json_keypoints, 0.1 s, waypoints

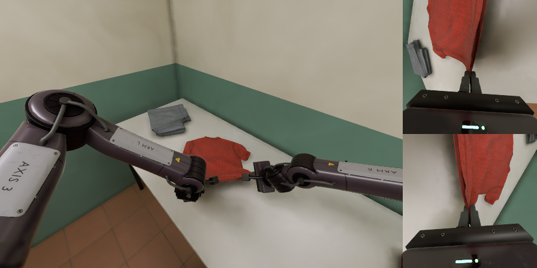R 557 -204 94, 61 11 -78, 77 13 62, 3. L 509 74 95, 61 10 -78, -77 -14 -62, 3. Base. Head 3 39. Camera 142 3 659, 77 4 -63, 5 -100 0
{"right": {"points": [483.9, -216.3, 188.1, 548.2, -205.1, 86.8, 566.2, -202.0, 101.2]}, "left": {"points": [436.0, 61.6, 189.2, 500.7, 72.6, 88.1, 518.1, 75.7, 102.1]}, "base": [0.0, 0.0, 0.000], "head": [0.052, 0.682]}

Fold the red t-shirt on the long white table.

{"right": {"points": [447.7, -228.2, 159.0, 509.9, -217.1, 56.1, 530.1, -213.7, 72.0]}, "left": {"points": [400.1, 50.3, 159.7, 464.7, 61.1, 58.7, 480.4, 63.9, 71.0]}, "base": [0.7, 0.1, 0.000], "head": [0.050, 0.684]}
